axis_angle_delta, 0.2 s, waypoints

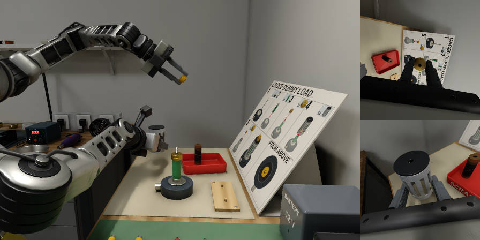R 491 188 64, 46 78 -42, 86 -51 0, 51. L 577 235 279, 79 2 -62, 60 -21 77, 26. Camera 484 -568 319, 11 97 -22, 99 -11 -1

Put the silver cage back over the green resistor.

right position: 0.4 -1.5 4.4; rotation: 0.00 0.00 -1.00 2.0; gripper: 4.1
left position: 0.0 0.0 0.0; gripper: 0.0
